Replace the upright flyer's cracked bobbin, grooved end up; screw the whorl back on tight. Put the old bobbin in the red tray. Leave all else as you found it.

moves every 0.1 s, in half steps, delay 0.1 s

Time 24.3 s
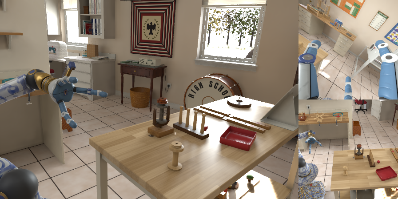C517 R453555420582512444443501418142t500418647i571541647m429541647e335583426

hold
B503498496
B512493485
B524485469
B534478456
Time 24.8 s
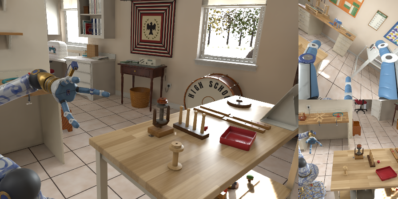C517 R457554420580511442441501419142t500418647i571541647m429541647e337583428

B541472446
B544470442
B543470442
B540473447
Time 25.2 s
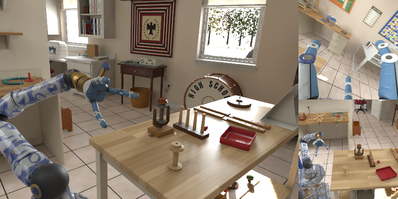C517 R480555421570512430429501429142t500418647i571541647m429541647e361583446

B533478457
B523485470
B511493485
hold
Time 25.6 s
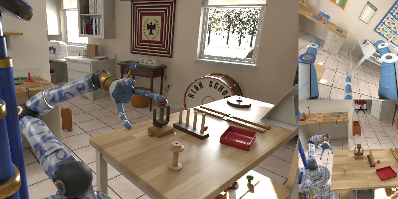C517 R497555419562512422422501438142t500418647i571541647m429541647e385583459

hold
hold
hold
R500498500
R500492500e500494500
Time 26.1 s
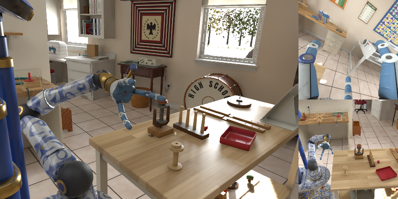C517 R497555419562512422422501438142t500418647i571541647m429541647e386583459

R500484500e500484500
R500476500e500474500
R500466500e500466500
R500456500e500458500
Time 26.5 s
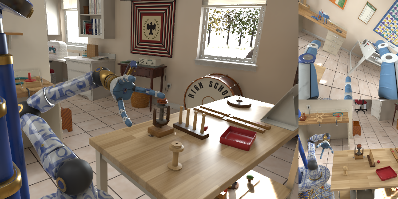C517 R497551419562512422422501438142t500418647i571541647m429541647e386580459

R501450498e502452501
R501446498e503450499
R500452500e503454499
R500458500e500458500
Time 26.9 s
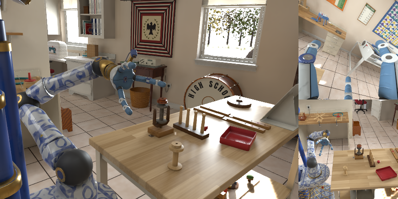C517 R497541419562512422422501438142t500418647i571541647m429541647e386571459

R500458500e499458502
R500452500e500454500
R500456500e500456500
R500456500e500456500
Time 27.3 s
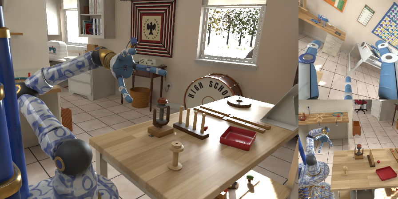C517 R497532419562512422422501438142t500418647i571541647m429541647e386561459

R502456501e500456500
R500456500e500456500
R501456498e500456500
R500454500e500456500
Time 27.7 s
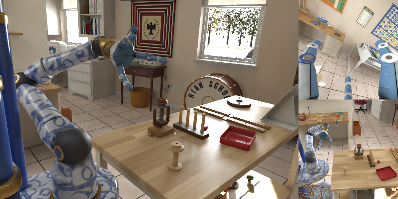C517 R497523419562512422422501438142t500418647i571541647m429541647e386552459

R500456500e500458500
R500460500e500460500
R501460498e500460500
R500460500e500460500
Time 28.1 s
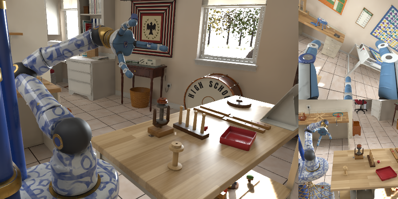C517 R497514419562512422422501438142t500418647i571541647m429541647e386543459

R500458500e500458500
R500460500e500458500
R501458498e502458501
R500458500e502458501
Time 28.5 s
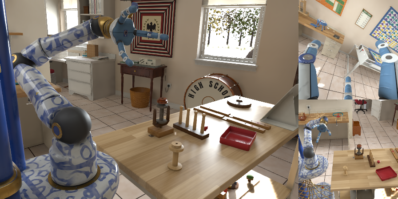C517 R497505419562512422422501438142t500418647i571541647m429541647e386535459

R500456500e500456500
R500456500e500456500
R500458500e500456500
R502464501e499460502
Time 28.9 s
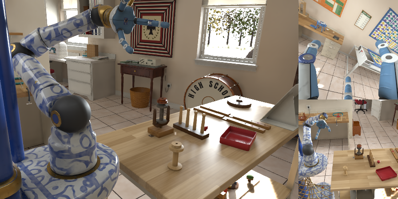C517 R497497419562512422422501438142t500418647i571541647m429541647e386526459

R502472501e497466501
R500480500e497478501
hold
hold
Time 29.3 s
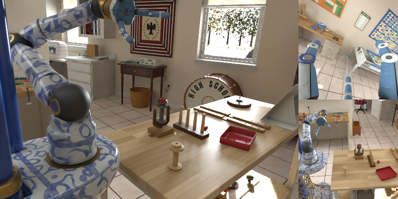C517 R497490419562511422422501438142t500418647i571541647m429541647e386519459

hold
hold
R505508518511496512500t500502500i499499500m501499500
R509520534521494523500t500507500i494497500m506497500
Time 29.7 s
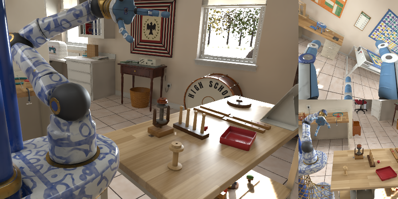C517 R497490419562511422422501438142t500418647i571541647m429541647e386519459

R511528542527492529500t500512500i490494500m510494500
R513528544527490529500t500511500i490495500m510495500
R511528545528490527500t500509500i491495500m509495500
R513528544528488527500t500506500i491495500m509495500
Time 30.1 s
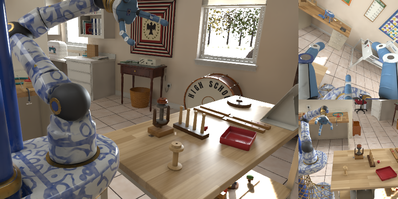C517 R498496427562535430425498434126t500429647i561535647m439535647e389508454

R513528544528488527500t500505500i491494500m509494500
R513528544528486527500t500505500i491495500m509495500
R513528546528486527500t500506500i491495500m509495500
R513530546529484525500t500507500i492495500m508495500
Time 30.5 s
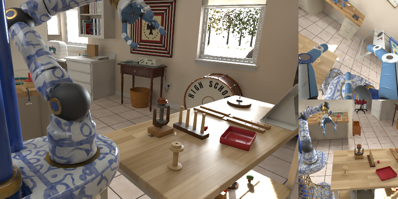C517 R501502437558559444432497427105t500437647i551529647m449529647e394498449

R513530546527484524500t500508500i497498500m503498500
R514530545528484523500t500508500i497498500m503498500
R513530546528482523500t500497500
R515532547528482523500t500503500i489494499m511494499
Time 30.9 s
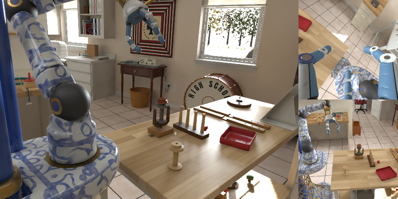C517 R503509448551578463440501420089t500446647i545526647m455526647e401489443

R514534549529482521500t500499500i499499500m501499500
R515534550529480521500t500505500e536468473
R514534552529480521500t500504500
R516536553530480519500t500500499i501501500m499501500
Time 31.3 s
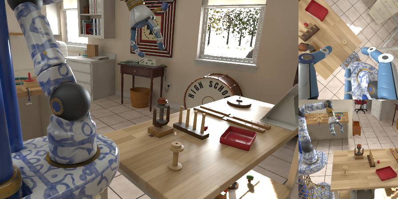C517 R505516457542589483449508414081t500446647i540523647m460523647e408481437

R515538555531478518500t500508499i487493498m513493498
R517540556530478517500t500502500i501501500m500501500
R517540558530478517500
R519544564528478516500t500498500
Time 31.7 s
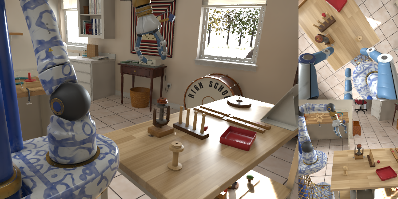C517 R508525471528595511461521410071t500452646i536521646m464521646e418475430

R520550572520476513500i503502500m496502500
R522556578511476509500
R522552573503480507500
R517542563500482504500
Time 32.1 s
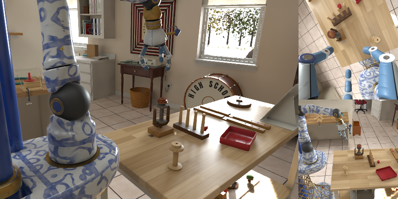C517 R511535486515595527474530408083t500451647i543525647m458525647e435469424

R517534558499484502500e680512430
R521540571494482501500e682536471
R523554586489480502500e652550537
R522564595483478501500e614556585
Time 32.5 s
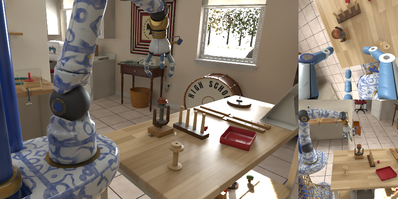C517 R515544499508596526485527405083t500450646i543525647m457525647e471471413

R521566594480476502500
R520568591478476500500
R522570588477476502500
R517566570478480500500
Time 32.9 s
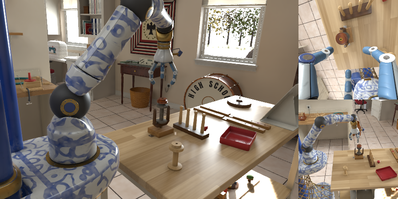C517 R518558518502599512501512401083t500450646i543525647m457525647e493486433

R512560548483486501500
R507536523491492499500
R505514508498496499500
hold
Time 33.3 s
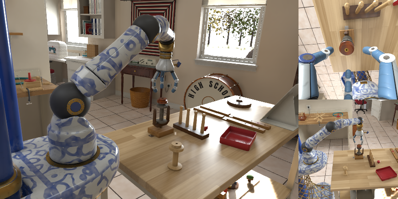C517 R521570529499600500512500401083t500450646i543525647m457525647e498500451

hold
hold
hold
hold
hold
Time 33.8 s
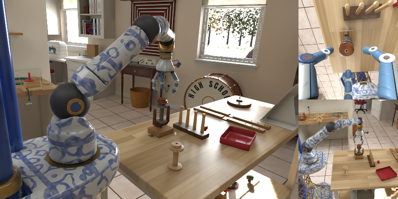C517 R521570529500600500513500401083t500450646i543525647m457525647e498500451

R498520503t500501500i499499500m501499500
R494540506t500505500i496497500m504497500
R493554507e512520508
R495554504t500505500i496498500m504498500e513518506
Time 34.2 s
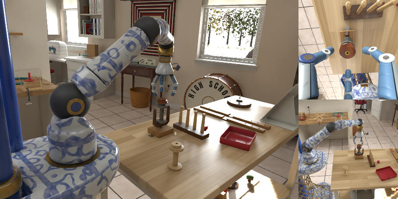C517 R520574530500600500513500401081t500452647i542524647m458524647e499501452

R499548502t500507499i491495498m509495498e511516505
R499538502t500501500i499499500m502499500e508512503
R500522500
hold
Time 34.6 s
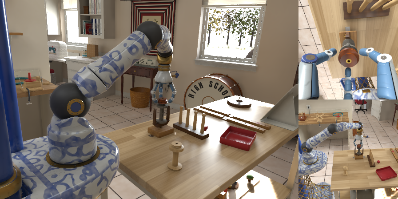C517 R520585531500600500513500401067t500458646i536520646m465520646e501504453

hold
hold
R500500500t500503500i497499500m503499500
Rt500508500i492496500m508496500
Rt500512500i489494500m511494500
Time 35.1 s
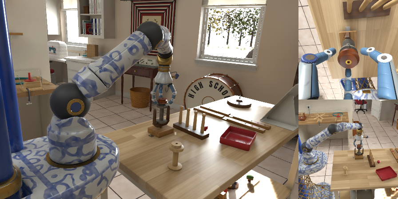C517 R520585531500600500513500401068t500458647i537521647m464521647e501505453

Rt500512500i489494500m511494500
Rt500512500i489494500m510494500
Rt500504498i493496497m507496497
Rt500514494i480488490m520488490
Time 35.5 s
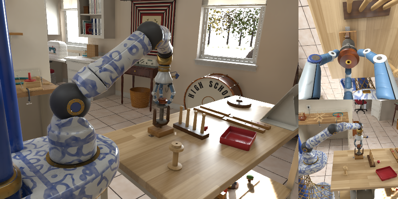C517 R520585531500600500513500401051t500467647i530517648m471517648e501505453

Rt500524489i468481482m531482482
Rt500527488i466480480m533481480
Ri467481481m533482481
hold
Rt500525489
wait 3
R498496499
hold
hold
R498496499500498500500
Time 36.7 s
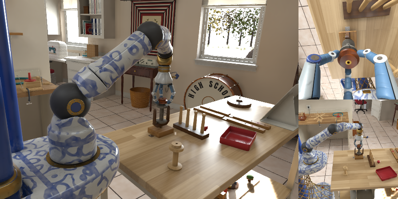C517 R520585531500600500513500401048t500468646i528517646m472516646e501505453

R498496499500490500500i468480481m533483481
R498496499500452500500
R498496499500412500500
R498496499498392499500e517514492
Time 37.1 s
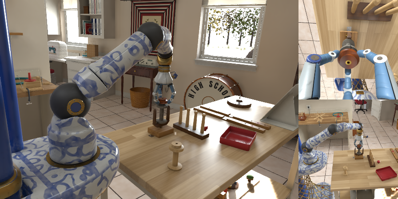C517 R520585531500600500533500406049t500468646i528517646m472515646e502505453

R499496497498388499500
R499496497500388500500e521518490
R499496497500388500500
R499496497500390500500
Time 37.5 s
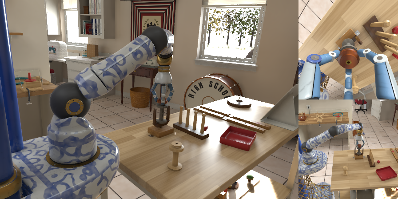C517 R520585530500600500591500458048t500468646i529516646m473517646e506508451

R499496497500390500500e519520493
R499496497500390500500
R499496497498388499500
R499496497498388499500e514520497
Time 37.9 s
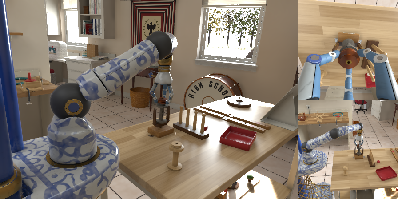C517 R520585530500600500593500536048t500469646i529516646m474517646e509512450

R501496498500390500500
R501496498500390500500
R498498499498390499500e511520498
R498496499498390499500
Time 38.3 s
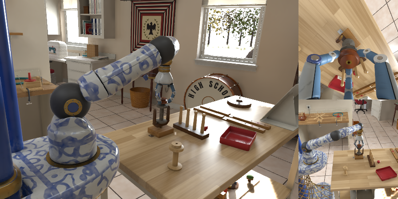C517 R520585530500600500548500588048t500469645i529516646m474517646e512516449

R499496497500388500500
R499498497500388500500e510518499
R499498497498388499500t500524490i466481481m532480481
R498498499498390499500e508520503
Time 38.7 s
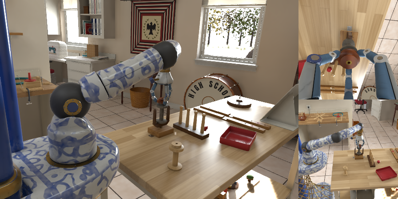C517 R520585531499600500461499592048t500469645i529517646m473517646e514520449

R498498499500390500500
R499498497500390500500
R499498497500388500500e507518500
R499498497498388499500
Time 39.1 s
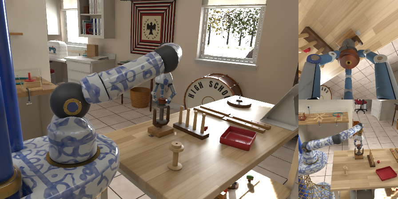C517 R520585531500600500407500537048t500469645i528517646m472516646e515523449

R499498497500388500500
R498498496501390498500e507514500
R498498496500390500500
R499498497500388500500
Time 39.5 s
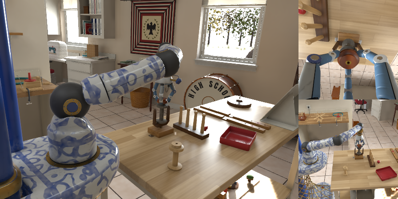C517 R520585531500600500409500459048t500468646i528517646m472516646e517527449

R499498497500388500500e504514500
R498498496500390500500
R498498496500396500500
R499498497500432500500i468481482m533483481e503508499
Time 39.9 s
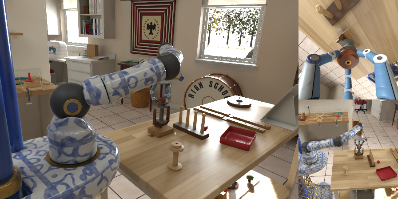C517 R520584531500600500465500406048t500468646i528516646m472516646e517529449

hold
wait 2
Rt500513496i482490493m518491493
R499498497500502500500t500501500i499500500m500500501
R499498497500504500500t500499500i501500500m499500500
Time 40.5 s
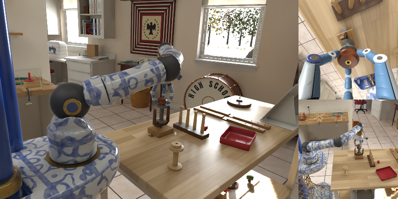C517 R520584531500600500485500401049t500468646i529516646m473516646e518530449

R499500497500506500500t500499500i501501500m499501500
Rt500499499i501501499m499501499
R500500500500510500500t500499500i502502500m498501500
R500500500500546500500t500493500i506504500m493504500
